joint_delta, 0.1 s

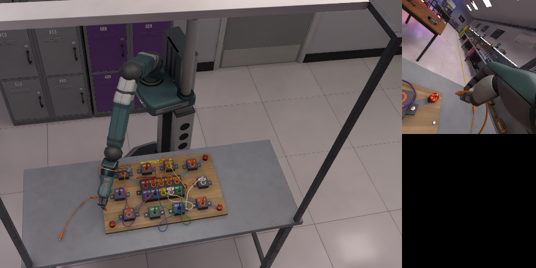R joints -51 52 89 -17 -3, 505 565 140, 24 24 -94, 56 76 33, 2, tips 15 33 125, 16 56 125, 7 45 64. Torso joints 744. Base. Camera 693 1546 1846, -35 -54 -77, -89 44 10

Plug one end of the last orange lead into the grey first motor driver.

R478490507521424498t500507498i501494498m500500500 B500500500
